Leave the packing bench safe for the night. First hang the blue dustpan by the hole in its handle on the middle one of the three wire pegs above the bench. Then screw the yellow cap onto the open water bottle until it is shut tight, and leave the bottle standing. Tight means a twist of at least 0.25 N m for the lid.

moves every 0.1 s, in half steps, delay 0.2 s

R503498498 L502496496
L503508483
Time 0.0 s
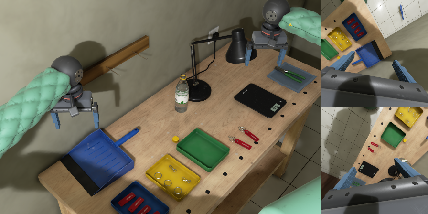C543 R597703528500600500400500495110e696667450 L438711453500600500400500495110e391661334

L500528463
L497538455
L498534460500498500500
R502496496 L499530466
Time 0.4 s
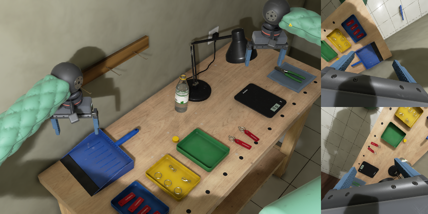C543 R597703528500600500400500495110e696667450 L438716447500600500400500495110e388672330

L501532464498498501500
L501532464498496501500
L501530464498496501491e490562493
L500528473500494500500e497524490
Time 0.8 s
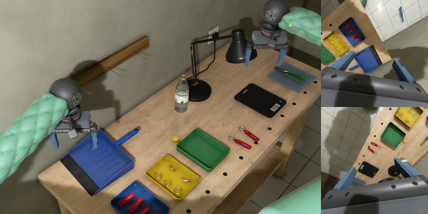C543 R597703528500600500400500495110e696667450 L438724440500600500400500493110e384689327

L501524477500490500500
L503524478498488501500
L506526478498490501500
L504526482499490498500
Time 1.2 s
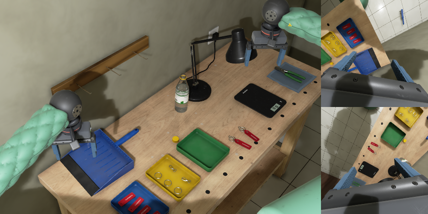C543 R597703528500600500400500495110e696667450 L438730437500600499401500486101e385687322

L501526484499490498500
L504526485500490500500
L509542488498476501487
L520576497496448498500
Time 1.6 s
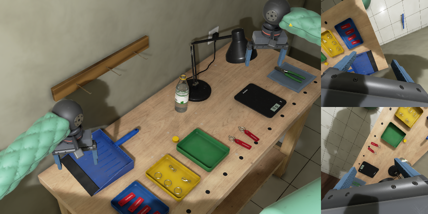C543 R597703528500600500400500495110e696667450 L438737434500600498402500479101e386680318

L527592510495434496475
L525572521496442498500
L521550529497452500500
L519540529499458498500
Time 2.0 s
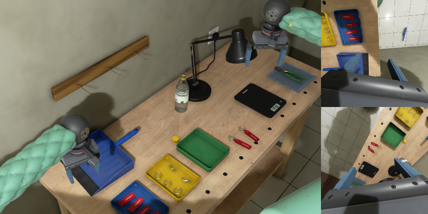C543 R597703528500600500400500495110e696667450 L443754436503600496419500441076e384692326

L522540533498456497489e505676564
L524538547498450497500e516684573
L530538560498444497500
L532542571499436496495
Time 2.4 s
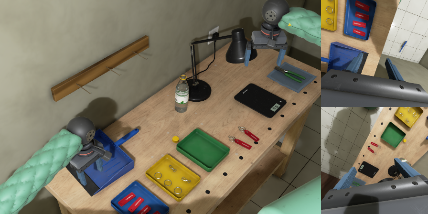C543 R597703528500600500400500495110e696667450 L447763445507600495444500417065e384723337

R502498499 L534542587499426496500
L535544601500416493500
L535542608501412492500e550584595
L534538609502416493500e544556587
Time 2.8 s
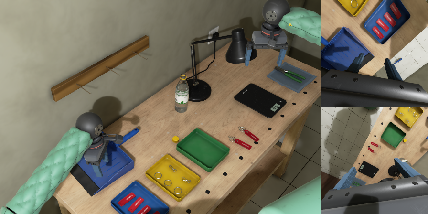C543 R597703529500600500400500495110e696667450 L454774465514599499497500400060e393751355

R504496495 L530532612504420495500e552558591
L527530614504430495500
L525532618506446495500
L522532618508466497500
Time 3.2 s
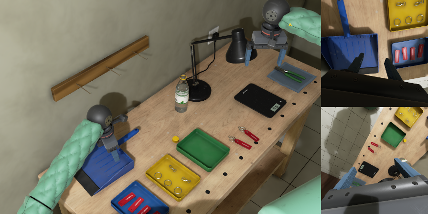C543 R597703528500600500400500495110e696667450 L460782490516598509554499416060e403764373

L516528613506482498500
L512526600
R502496496 L507520577
L503512548
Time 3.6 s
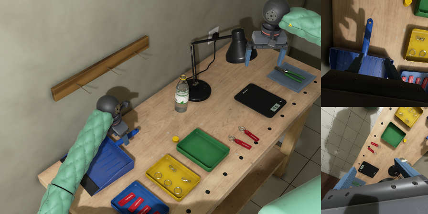C543 R597703529500600500400500495110e696666450 L465790515517598514568499426060e417772392

L498502521503500500500
hold
hold
hold
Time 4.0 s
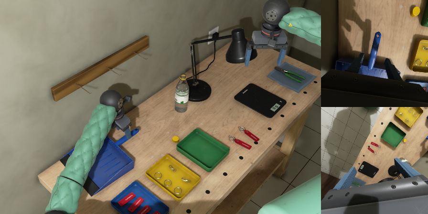C543 R597703528500600500400500495110e696666450 L465792522517597515567500426060e420772396

L502498499
hold
L502496499
hold
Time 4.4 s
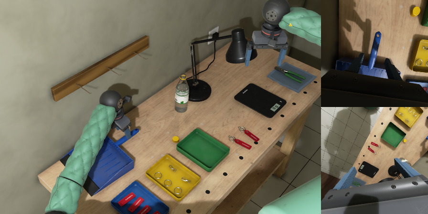C543 R597703528500600500400500495110e696666450 L465792522517597515567500426060e420772396

L502492496
L502492496
L502492496
hold
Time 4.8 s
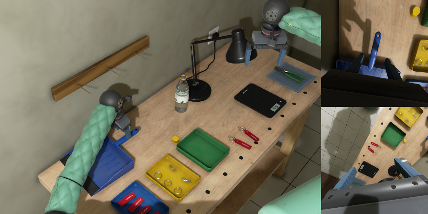C543 R597703528500600500400500495110e696666450 L465791522517597515567500426060e420772396

hold
hold
L506518501500502500500e512504513
L509540506500502500494e517512513
L510552510500502500500
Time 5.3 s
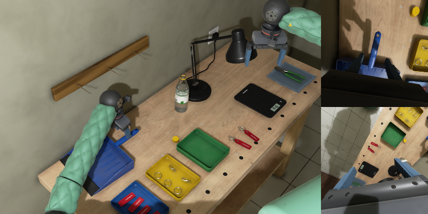C543 R597703528500600500400500495110e696666450 L465792522517597515567500426060e420772396

L510556510500502500490
L510552507
L509542506
L508520504
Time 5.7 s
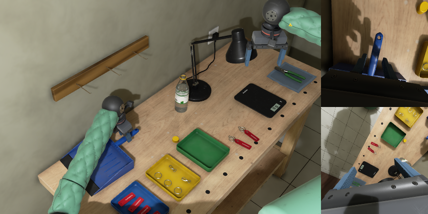C543 R597703529500600500400500495110e696666450 L467804524517597514566500425044e423776396

hold
L500496497
L500496497501500502460
L500496497500500500460
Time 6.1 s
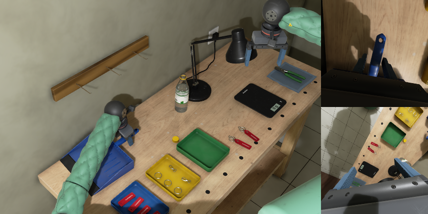C543 R597703528500600500400500495110e696666450 L468808525517597515566500425044e424778397

L502496499500500500460
L502496499500500500464
hold
hold
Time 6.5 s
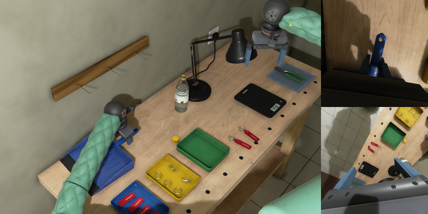C543 R597703528500600500400500495110e696666450 L467808525517597515566500425022e424778397

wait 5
L510468497502500499500
L520436497504500499500
L530404497509500496500e504480522
L542382496516502491500e501480519
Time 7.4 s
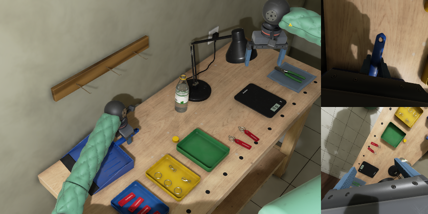C543 R597703529500600500400500495110e696666450 L469805525518597516566500425022e424777397

L548374492520502493500e503484518
L555384484522500499500e506490518
L563392474521502502500e505490516
L573400464522508503500e505492514
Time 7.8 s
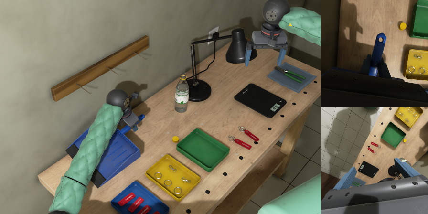C543 R597703528500600500400500495110e696666450 L476783525523594527566505425022e422774398

L580422453522526503500e503496508
L584440443524546505500
L576462441519558506500
L565476447514564505500
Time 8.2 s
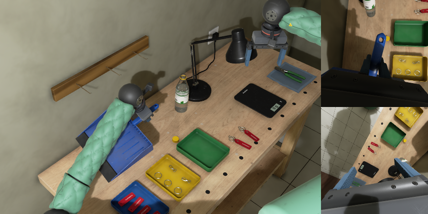C543 R597703528500600500400500495110e696666450 L494762516526587542556522420022e420772397

L556488454511566504500
L550494456508568504500
L544496458506568505500
L542496459506566505500
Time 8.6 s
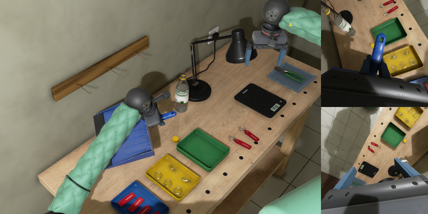C543 R597703528500600500400500495110e696666450 L508758505543583535511534406022e420772396

L539496459505566504500
L537496455502566503500
L537496455502566503500
L535498457502566506500
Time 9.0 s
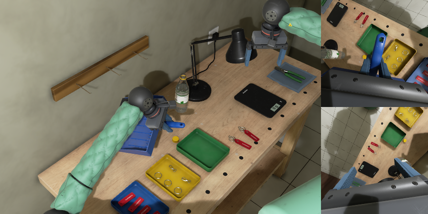C543 R597703529500600500400500495110e696666450 L517758497554583513463537415022e422772400

L532496456502566506500e520474545
L532492456501568504500e502440546
L524482462501566504500e490412550
L510474470501566504500e492400553
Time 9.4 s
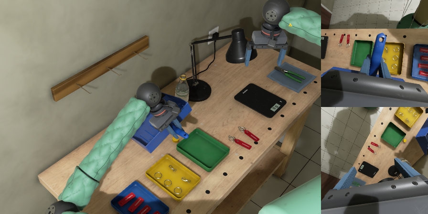C543 R597703529500600500400500495110e696666450 L524758487552584485425536445022e425765408

L490468487502566506500e499396553
L473464507502566506500e508392554
L463468517502564506500e512394550
L461472521503564508500e513392545
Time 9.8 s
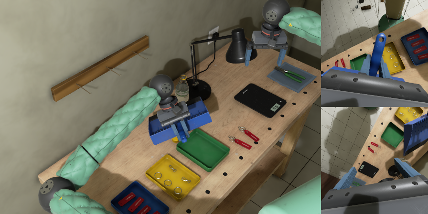C543 R597703528500600500400500495110e696666450 L525753483535585461406534490022e423742418

L464476522506560508500e517400540
L465476521508558507500e521410535
L467478522508556507500e520400527
Re486508511 L463480525509556508500e521390525
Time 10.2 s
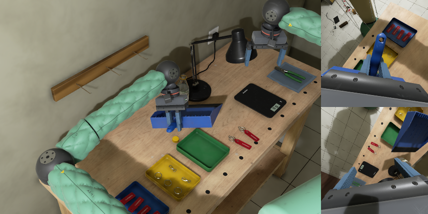C543 R597703529500600500400500495110e696666450 L516749488509587451411529536022e424720425

L463480527512558509500e521398519
L463482530513560510500e523420515
L460476537516564511500e522414509
L460480537517564513500e522408503
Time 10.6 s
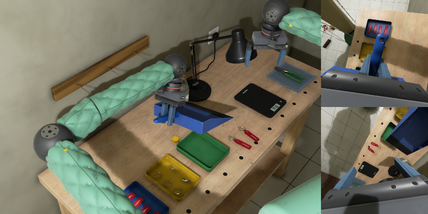C543 R597703528500600500400500495110e696666450 L507745494482589458434521572022e427696427

L462480536517562513500e521400495
L463480537520562513500e518404487
L462480540522562513500e504434482
L462480543523560515500e491470482
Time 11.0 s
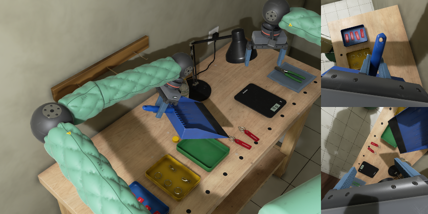C543 R597703529500600500400500495110e696666450 L497742502457589483475506597022e429674424

L459482545524560519500e483490480
L459484545523556525500
L460482544522550533500e486512491
L461482541521544542500
